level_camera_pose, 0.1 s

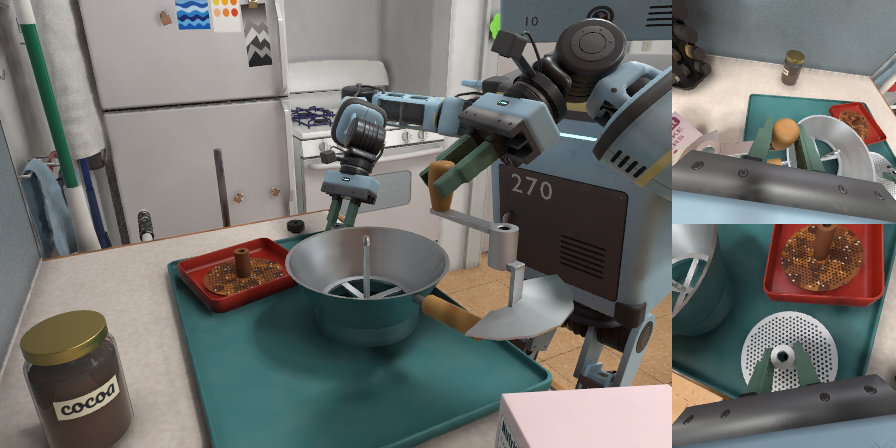R -8 376 890, -31 84 -45, -82 0 57, 27. L 114 156 514, -79 58 -20, -24 1 97, 29. Base. Camera 439, -1 37 93, 100 3 0
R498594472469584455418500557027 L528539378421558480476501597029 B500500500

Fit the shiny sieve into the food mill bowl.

R498583473471584455416500554000 L529539378421558480476501597000
